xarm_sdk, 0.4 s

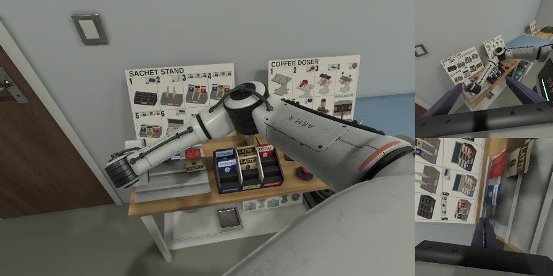R 621 -99 57, 68 -30 -67, -61 28 -74, 3. L 333 83 462, 34 -78 -53, -90 -43 7, 128. Base. Camera 139 -44 570, 60 -39 -70, -54 -84 0
right.set_servo_cartesian([621.2, -99.5, 57.1, -131.9, 0.5, -114.3])
right.set_gripper_position(22)
left.set_servo_cartesian([332.7, 82.5, 462.5, 172.8, -57.5, -58.1])
left.set_gripper_position(850)
base.move(0.0, 0.0, 0.0)

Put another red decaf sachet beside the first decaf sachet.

right.set_servo_cartesian([580.1, -131.3, 100.8, -140.7, 13.6, -130.3])
right.set_gripper_position(42)
left.set_servo_cartesian([332.6, 82.5, 462.5, 172.8, -57.5, -58.1])
